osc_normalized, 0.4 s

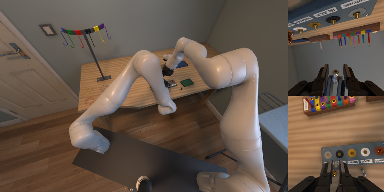R 650 55 160, 23 31 -92, 48 -86 -17, 13. L 628 57 122, 94 27 -22, -24 96 13, 30. Camera 14 21 717, 57 17 -81, 29 -96 0

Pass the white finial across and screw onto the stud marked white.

[0.062, -0.101, -0.027, -0.018, -0.071, 0.001, 1.00, -0.088, 0.044, 0.012, -0.061, 0.012, 0.002, 0.30]
